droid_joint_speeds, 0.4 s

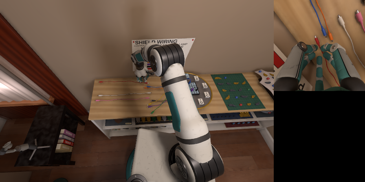R joints -28 55 79 -16 49 -66, 632 247 65, 6 -20 -98, -26 94 -21, 24, tips 0 -21 146, 18 -6 146, 11 16 146, -12 16 146, -19 -6 146. Torso joints 732. Base. Camera 11 200 864, 52 9 -85, 16 -99 0

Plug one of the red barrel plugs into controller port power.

[0.03, 0.11, -0.09, 0.02, 0.03, 0.20, 0.83, 0.000, 0.000, 0.000, 0.000, 0.000, 0.000, 0.000, 0.000, 0.000, 0.000, 0.000, 0.000, 0.000, 0.000, 0.000, 0.000, 0.000, 0.000, 0.000]
